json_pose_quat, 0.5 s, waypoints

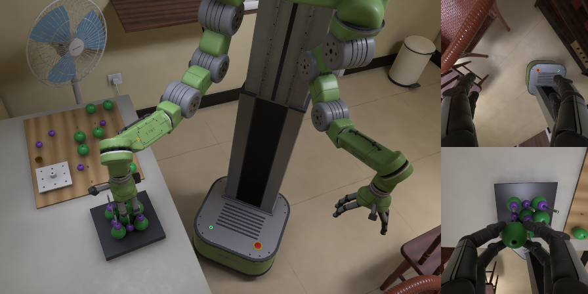R 601 -266 989, 0 0 -100, -66 -75 0, 26, tips 19 -21 146, 18 22 146, -18 20 146, -18 -20 146. L 334 411 987, 0 0 -100, 0 -100 0, 126, tips 18 74 147, 18 -74 147, -18 -74 147, -18 74 147. Base. Camera 1127 162 1993, -65 -19 -74, -37 93 8
{"right": {"position": [0.601, -0.266, 0.989], "rotation": [0.000, -0.936, 0.353, 0.001], "gripper": 0.026, "thumb": [0.019, -0.021, 0.146], "index": [0.018, 0.022, 0.146], "middle": [-0.018, 0.020, 0.146], "ring": [-0.018, -0.020, 0.146]}, "left": {"position": [0.334, 0.411, 0.987], "rotation": [0.000, -1.000, 0.000, 0.001], "gripper": 0.126, "thumb": [0.018, 0.074, 0.147], "index": [0.018, -0.074, 0.147], "middle": [-0.018, -0.074, 0.147], "ring": [-0.018, 0.074, 0.147]}, "base": [0.000, 0.000, 0.000]}

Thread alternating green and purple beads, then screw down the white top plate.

{"right": {"position": [0.601, -0.266, 0.949], "gripper": 0.012, "thumb": [0.018, -0.009, 0.142], "index": [0.020, 0.004, 0.140], "middle": [-0.016, 0.004, 0.141], "ring": [-0.016, -0.003, 0.140]}, "left": {"position": [0.333, 0.411, 0.987]}}
